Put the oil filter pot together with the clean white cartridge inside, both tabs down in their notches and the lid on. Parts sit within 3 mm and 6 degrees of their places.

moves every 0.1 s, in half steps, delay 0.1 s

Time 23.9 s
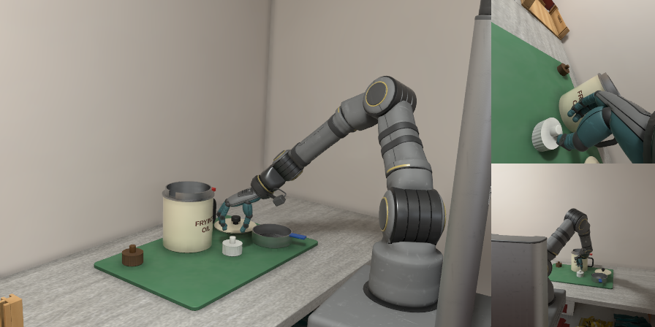C513 R497621582488598514401487504033t512516605i518562606m503562606e577531536

hold
hold
R497514502
R495528504t501505500i500496500m501496500
R495536504t501504499i500498499m501498499
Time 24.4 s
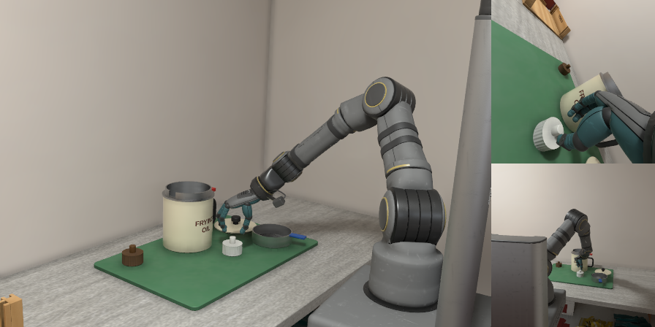C513 R497622582488598514401488503033t512516605i518562606m503562606e577532537

R497532502t501508499i500495499m500496499
R498520501t500501500i500499500m500499500
R500510500t500504500i500497500m500498500
Rt499500500i500499500m500498500
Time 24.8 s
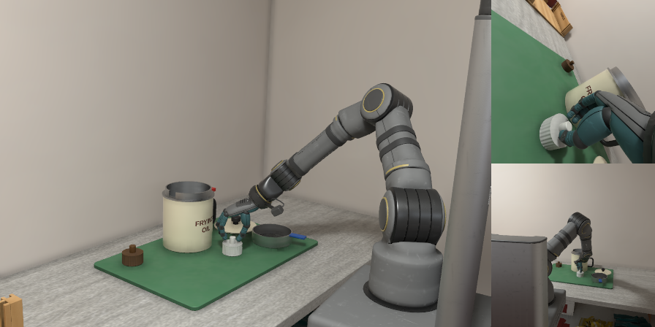C513 R497627582488598514401488503024t513522604i518558605m504559605e577535540

Rt500502500
Rt500506498i500497499m500497499
Rt500504500i500496500m500495500
hold
Rt500501501i500498501m500496501
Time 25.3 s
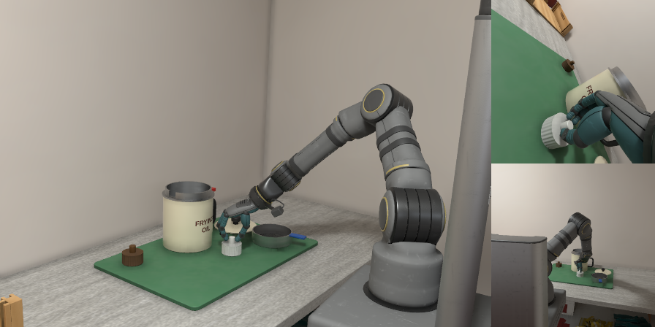C513 R497628582488598514401488504016t513527604i518554605m504555605e577536540

Rt500503500i500497500m500495500
Rt500504500i500496500m500495500
Rt500499500i500495500m500499499
Rt500503499i500499500m500498499
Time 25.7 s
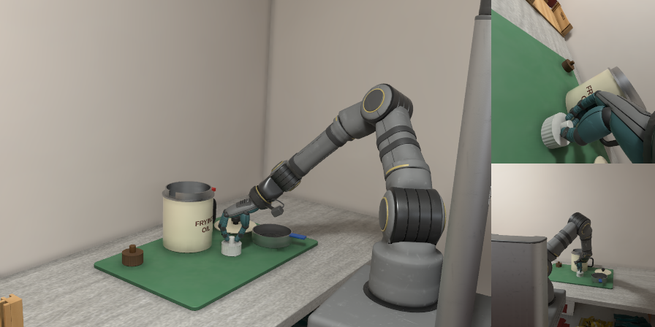C513 R497628582488598514401488504011t513527605i518551605m503551606e577536540

Rt500508498i500497499m500497499
Rt501511497i499496498m500497499
Rt501508498i499497499
Ri500495498m500496498
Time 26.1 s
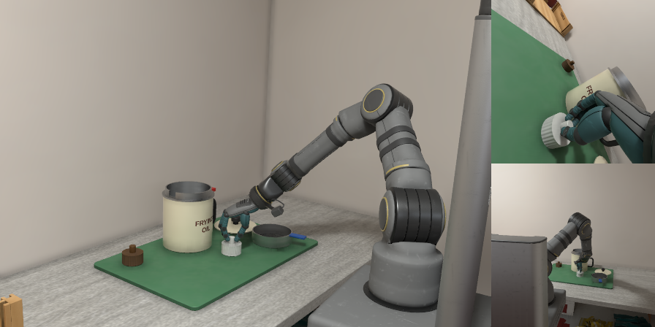C513 R497628582488598514401488504009t513529604i518551605m503550606e577535540

Rt500508498
hold
hold
R498484501
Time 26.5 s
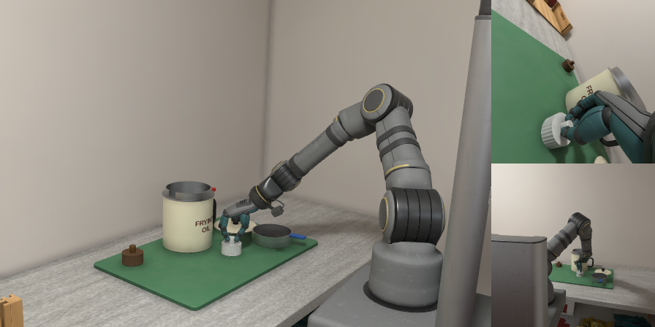C513 R497628582488598514401488504009t513528605i518550605m503550605e577536540

R498466501
R498440501
R500418500
R498394501
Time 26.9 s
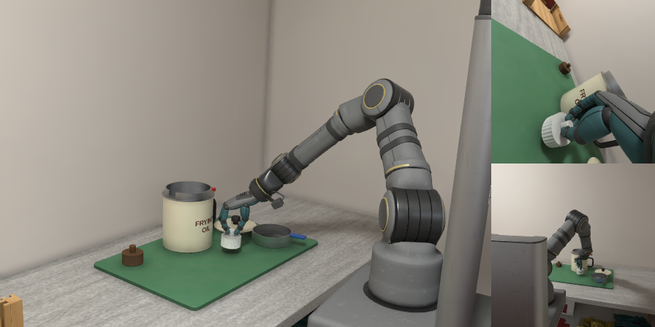C513 R496621582488598514401488503009t513528605i518550605m503550605e576533538

R497378502
R492368503499500498500
R486366505
R470372513t500509497
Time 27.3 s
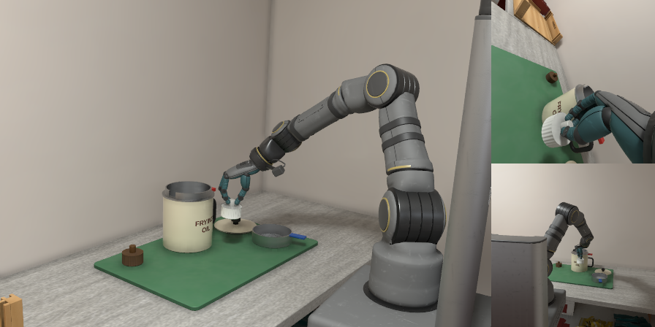C513 R496600583489598514401488504009t513528605i518550605m503550605e575524527

R448386521t501511497i499495499m501496499
R420422533t501512496i499494498
R398462544
R392496546m500495498
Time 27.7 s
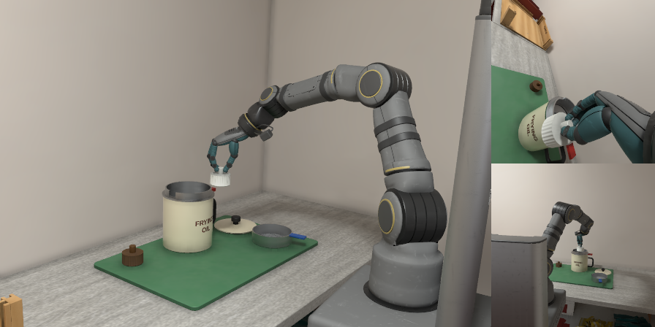C513 R486582587489598514401489503009t513529604i518550605m504550606e570523524

R400514543
R420518533
R442516523
R468510514
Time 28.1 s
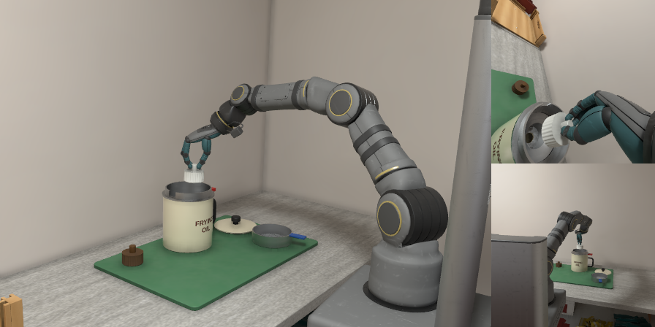C513 R469583594489599513401489504009t513529604i518551605m503550606e557534534

Rt500509497i499494498
Rt500507498i500495499
Rm500496499
hold
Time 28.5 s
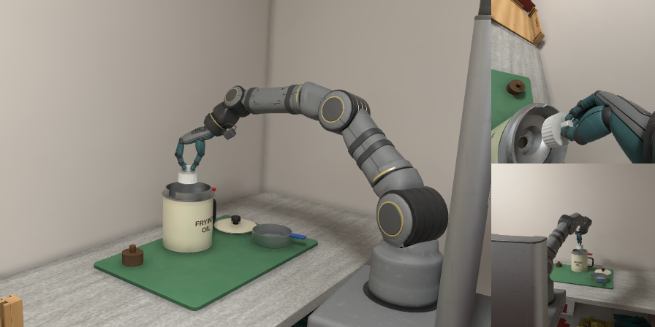C513 R467584595489598514401488504009t513529604i518551605m503550606e553538535

hold
hold
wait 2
R500520500500500497500
R500542500
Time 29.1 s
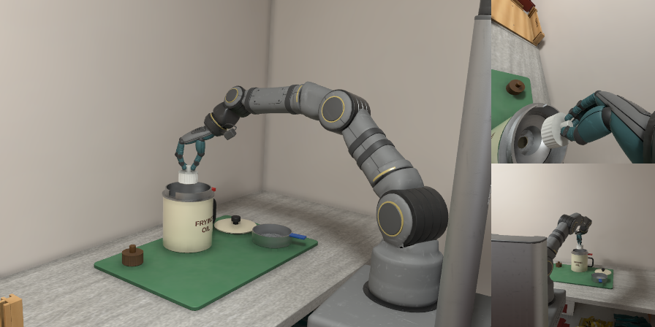C513 R467584595489598514401488504009t513528605i518550606m503550606e554538535

R500566500499500496500
R501578502500500497500
R501584502500500497500
R500582500
